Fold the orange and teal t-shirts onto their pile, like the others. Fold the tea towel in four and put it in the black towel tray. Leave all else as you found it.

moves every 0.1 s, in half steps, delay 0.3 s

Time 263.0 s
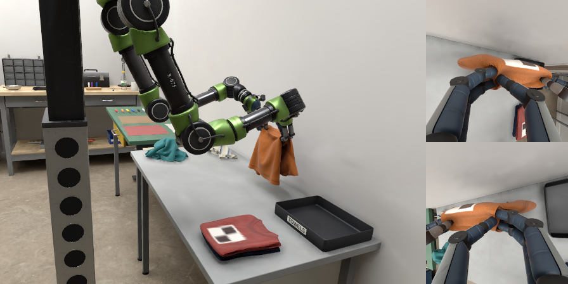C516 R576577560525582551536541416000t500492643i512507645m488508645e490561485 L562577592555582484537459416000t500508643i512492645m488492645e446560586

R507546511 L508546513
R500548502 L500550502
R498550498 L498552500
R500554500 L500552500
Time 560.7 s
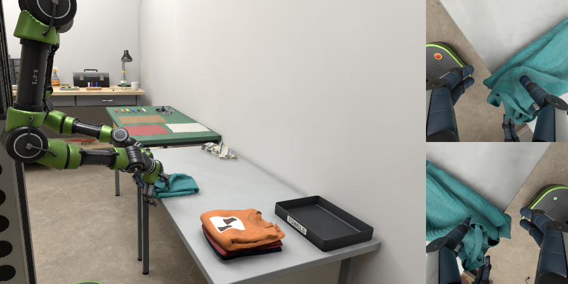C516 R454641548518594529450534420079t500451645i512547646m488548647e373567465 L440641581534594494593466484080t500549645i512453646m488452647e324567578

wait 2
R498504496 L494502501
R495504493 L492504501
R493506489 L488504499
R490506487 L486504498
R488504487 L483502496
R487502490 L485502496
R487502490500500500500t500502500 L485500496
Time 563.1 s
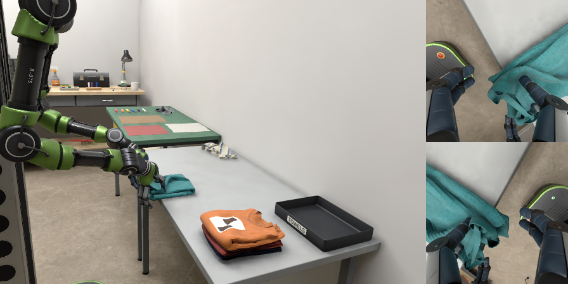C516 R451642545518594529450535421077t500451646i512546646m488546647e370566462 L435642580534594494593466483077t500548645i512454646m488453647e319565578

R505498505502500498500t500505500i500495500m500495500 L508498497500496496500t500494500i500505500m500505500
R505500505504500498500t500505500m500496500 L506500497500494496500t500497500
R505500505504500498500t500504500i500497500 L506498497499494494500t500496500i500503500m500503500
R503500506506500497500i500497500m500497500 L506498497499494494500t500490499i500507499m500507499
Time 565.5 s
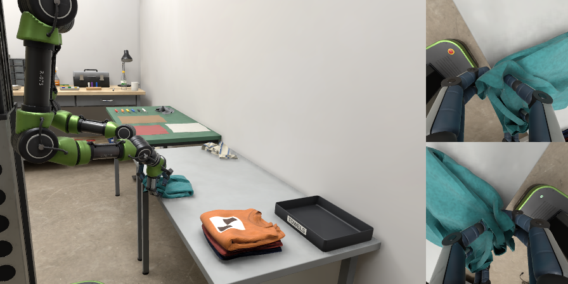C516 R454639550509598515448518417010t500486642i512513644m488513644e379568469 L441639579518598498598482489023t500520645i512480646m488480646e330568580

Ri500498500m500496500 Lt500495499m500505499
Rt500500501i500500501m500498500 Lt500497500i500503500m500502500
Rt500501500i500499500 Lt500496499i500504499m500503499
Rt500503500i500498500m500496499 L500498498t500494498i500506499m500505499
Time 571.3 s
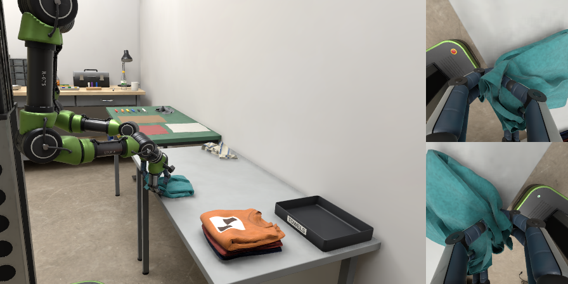C516 R455636551509599514448516416007t500487644i512510645m488511646e380568470 L443636578516599498598484488003t500510643i512490645m488490645e332568580

R521436508502496498500i500497499 L520436512500510498500
R529432511500494500500m500496498 L528432515500510500500
R538428514496494502500 L536428518500510504500
R538430514494494503500 L536430518501510506500
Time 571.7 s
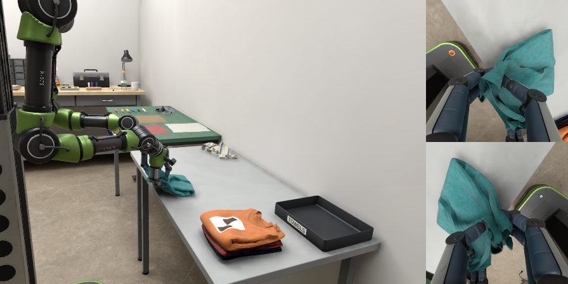C516 R457628551510598517449520416006t500487644i512510645m488511646e379568469 L444628580520598497597480484003t500510643i512490645m488490645e330568580

R530446513m500496499 L528448513m500508497
L515468508
hold
hold
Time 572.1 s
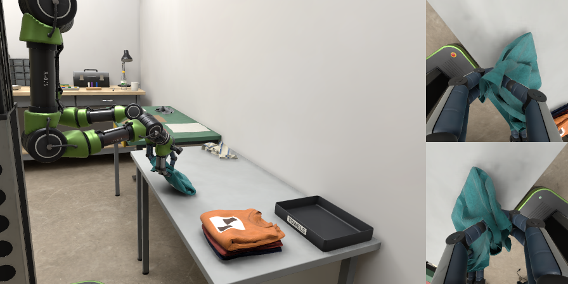C516 R462617553509598516452518414006t500487644i512510645m488510645e383569473 L449617582518598496596482479003t500510643i512490645m488490645e336569580

hold
hold
hold
R506476503496496502500 L506476501502504504500
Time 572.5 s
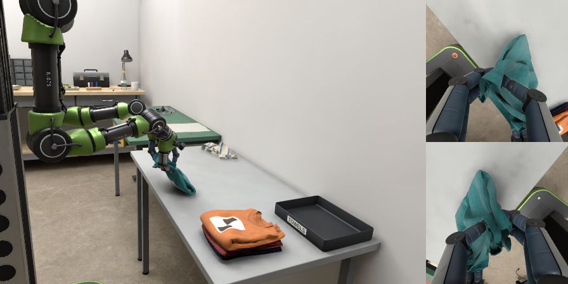C516 R464615554509598515452517414006t500487644i512510645m488510646e385569475 L451615583517599496596483478003t500510643i512490645m488490645e339569580

R513450507493492505500 L513450505503508508500
R519428508489488505500 L519428508503512512500
R519420508485488508500t500505498 L519420508504512516500
R504414502485488508500 L504414502504512516500
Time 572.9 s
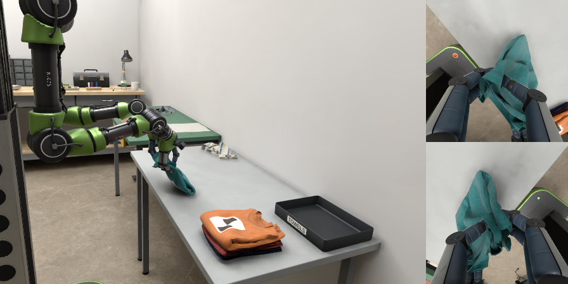C516 R464613554508599514453516414006t500487644i512510645m488510646e385569475 L451613583516599496596484477003t500510643i512490645m488490645e339569580

R487408495485488508500 L487408493506512517500
R470402487485486506500 L472404487506514515500
R460402483485486506500 L462402482506514515500
R449410478t500506498i500496499m500495498 L449412478
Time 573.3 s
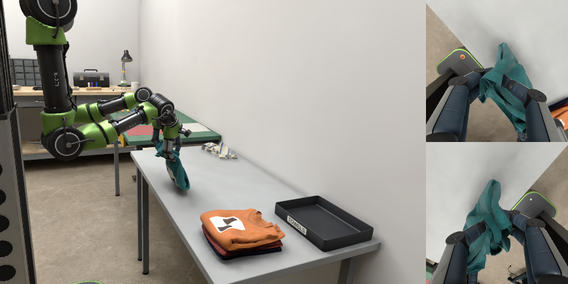C516 R467602555503600508458508410006t500487644i512510645m488510646e392569481 L453601584508600497595491471003t500510643i512490645m488490645e348569581

R438424473t500508497i500495498m500494497 L440422473503508508500
R432434470496496502500t500509496i500493497m500492497 L430434470
R430440468498496502500t500510496i500492497m500491497 L428440468500504502500
R447456476t500512495i500491496m500490496 L445456476
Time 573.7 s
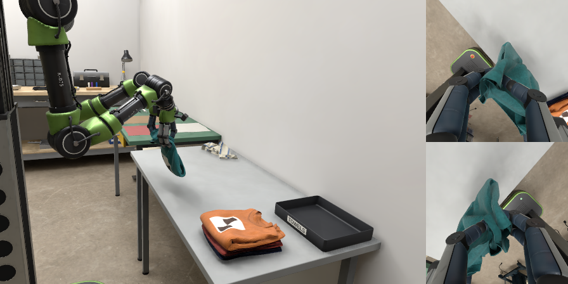C516 R461587553501600501464501407005t500487644i512510646m488510646e396569484 L448587581501600500593499464002t500510643i512490645m488490645e353569581

R466474486
hold
Rt500508497i500495498m500493497
Rt500504499i500498499m500496499
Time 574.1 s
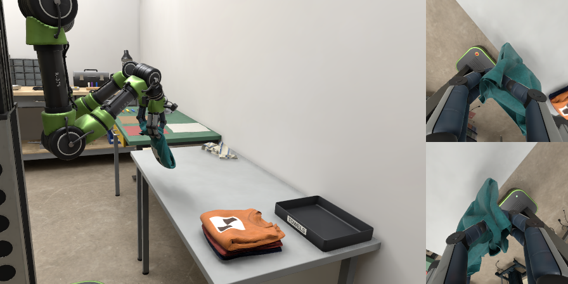C516 R451579548500600500465500406004t500488644i512509645m488510646e392569482 L438578577501600500593499462002t500510643i512490645m488490645e349569581

hold
hold
L496498498
L496498498
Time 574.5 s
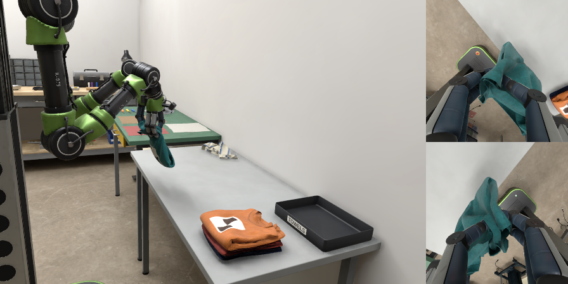C516 R450578548500600500465500406005t500487644i512509645m488510646e392569481 L437578577500600500593500462002t500510643i512490645m488490645e349569581

R498498496 L496498498
hold
hold
hold
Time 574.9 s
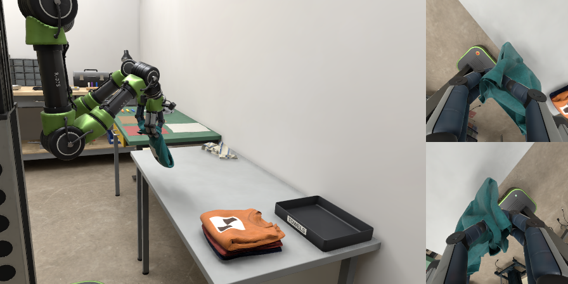C516 R450578548500600500465500406005t500487644i512509645m488510646e392569481 L437578577500600500593500462002t500510643i512490645m488490645e349569581

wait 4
B500498500
B501492500
B503483500
B505473501
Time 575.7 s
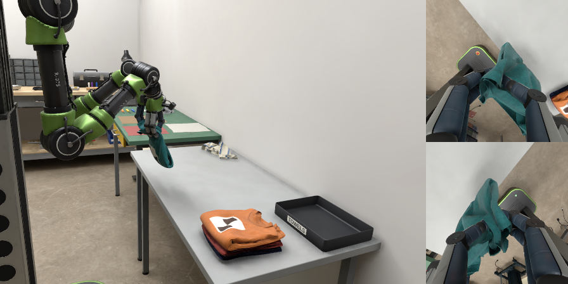C516 R450578548500600500465500406005t500487644i512509645m488510646e392569481 L437578577500600500593500462002t500510643i512490645m488490645e348569581

R503500492 B506464501
B507457501
B508450500
B509444500
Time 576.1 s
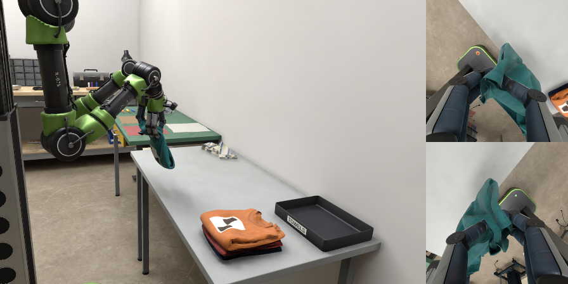C516 R453578544500600500466500406005t500487644i512509645m488510646e395569476 L439578573500600499593499463002t500510643i512490645m488490645e352569575

B509438501
B510435501
B511431501
B512429501
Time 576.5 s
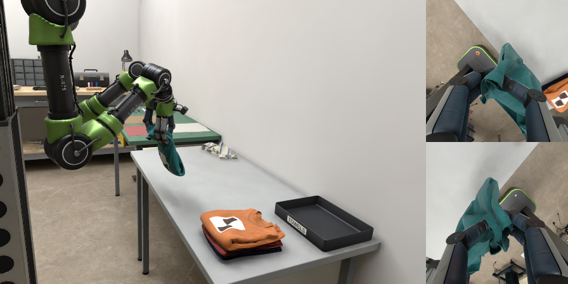C516 R464578526500600500466500406005t500487644i512509645m488510646e406569459 L451578555500600500593500463002t500510643i512490645m488490645e363569558

B512428501
B511429501
B511430501
B511433501
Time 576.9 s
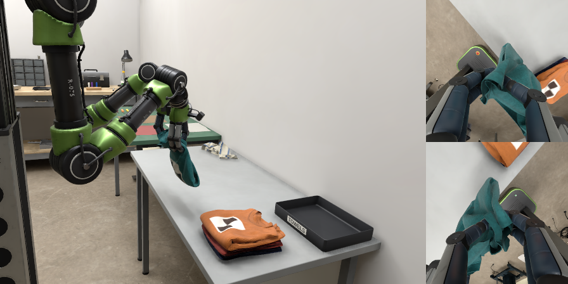C516 R479578503500600500466500406005t500487644i512509645m488510646e422569435 L466578531500600500593500463002t500510643i512490645m488490645e378569535

B510437501
B509442501
B508448501
B508454501
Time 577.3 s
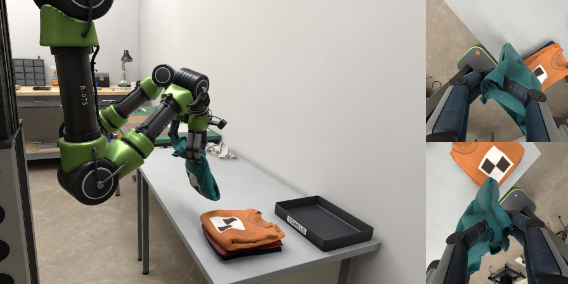C516 R495578478500600500466500406005t500487644i512509645m488510646e438569411 L482578506500600500593500463002t500510643i512490645m488490645e393569510

B506461500
B505470500
B503479500
B502488501
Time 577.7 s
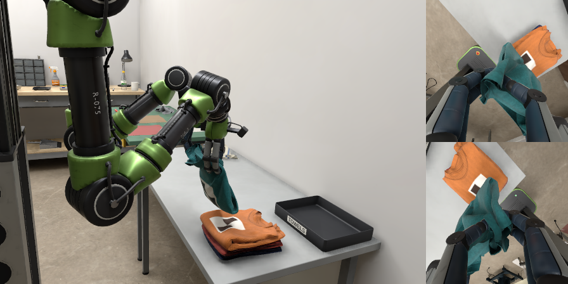C516 R507578459499600500466500406005t500487644i512509645m488510646e450569392 L494578488500600500593500463002t500510643i512490645m488490645e405569491

hold
hold
hold
hold
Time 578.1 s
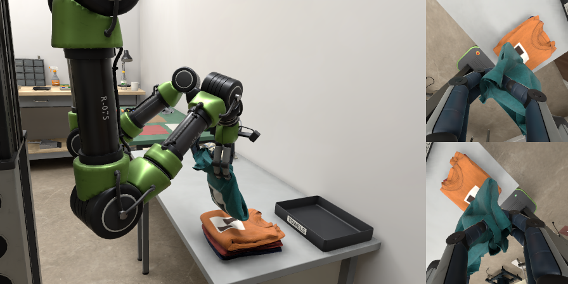C516 R513578451499600500467500406005t500487644i512509645m488510646e455569384 L499578479500600500593500463002t500510643i512490645m488490645e410569483

hold
hold
hold
hold
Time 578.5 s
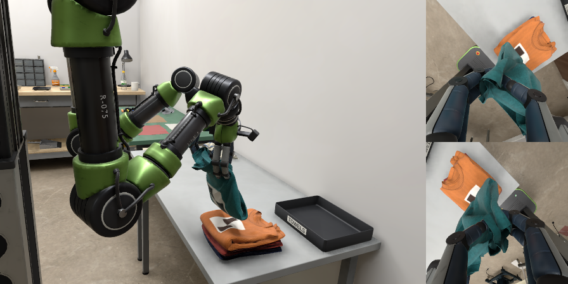C516 R512578452500600500467500406005t500487644i512509645m488510646e455569384 L499578480500600500593500464002t500510643i512490645m488490645e411569483

hold
hold
hold
hold
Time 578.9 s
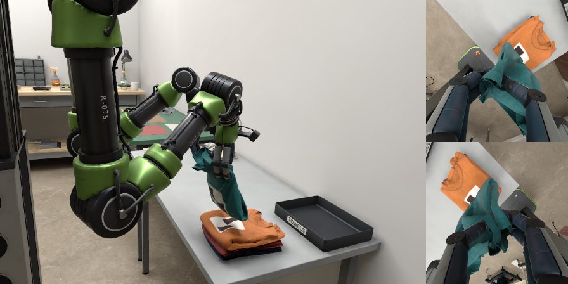C516 R513578451500600500467500406005t500487644i512509645m488510646e455569384 L499578480500600500593500464002t500510643i512490645m488490645e411569483

R473508489498500504500 L475508489499500506500
R447516480495502511500 L449516480495502511500
R424524471494502515500 L428524472494502515500
R420526467492502517500 L422528471494502517500
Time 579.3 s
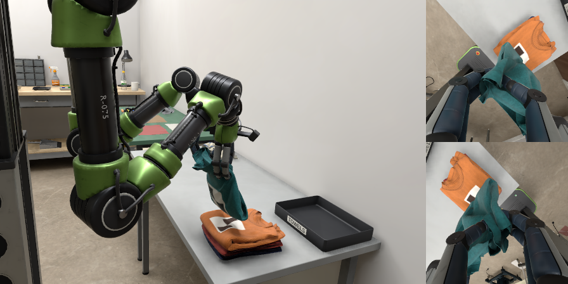C516 R512578451500600500467500406005t500487644i512509645m488510646e455569384 L499578480500600500593500464002t500510643i512490645m488490645e411569483

R437532475 L439532477494502515500m500508497
R462538484495500511500 L464538486
R483544492497500508500 L483544494497502508500
R498544498497500508500 L498544498497500508500
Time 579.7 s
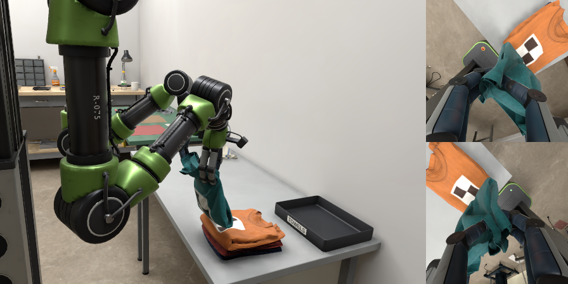C516 R502581447493600497466495406005t500487644i512509645m488510646e451569379 L489581476493600497593506463002t500510643i512490645m488490645e404569483

R519532508497500508500 L517532508497500508500
R540516517495500509500 L540516517495500509500
R559502525495500511500 L558502527495500511500
R568498530495500511500 L568498532495500511500
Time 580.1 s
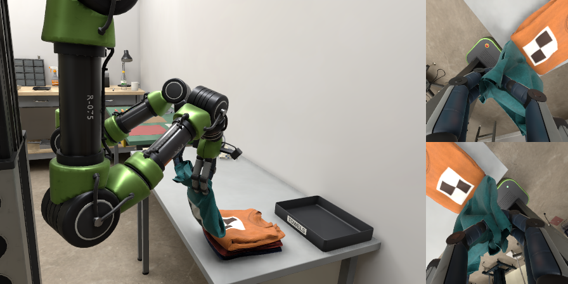C516 R499588446488599495466491406005t500487644i512509645m488510646e447569375 L486588475487599495592510462002t500510643i512490645m488490645e400569483

R572504532495500511500 L572504534495500513500
R574510531495500511500 L572510534495500511500
R572516532493500511500 L572516532495500511500
R572518530495500511500 L570518532495500511500
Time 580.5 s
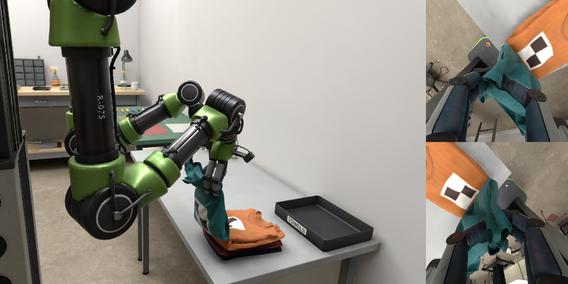C516 R507589450482598493467487407005t500487644i512509645m488510646e454569382 L495589479482598492591514462002t500509643i512490645m488490645e409569483

R570526532495500511500t500506498i500496499m500495498 L570526530495500511500
R570534530495500511500 L570532532495500511500t500490496
R568540530495500511500t500507497i500495498m500493497 L568540530495500511500
R566542528495500511500t500509497i500493498m500492497 L566542530495500511500
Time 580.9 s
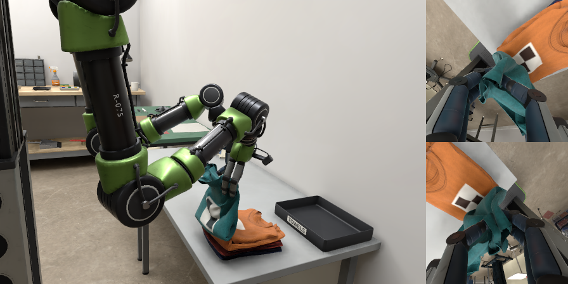C516 R519592455476596489468482407005t500487644i512509645m488510646e465568392 L506592484476596489590519461002t500509643i512490645m488490645e423568485

R562546527497500508500t500510496i500492497m500491496 L560546527497500508500
R555550524497500508500t500511495i500491496m500489495 L555550526497500506500
R553554522t500513494i500490495m500488495 L551554524499500506500m500509497
R551556520497500506500 L551556524498500504500
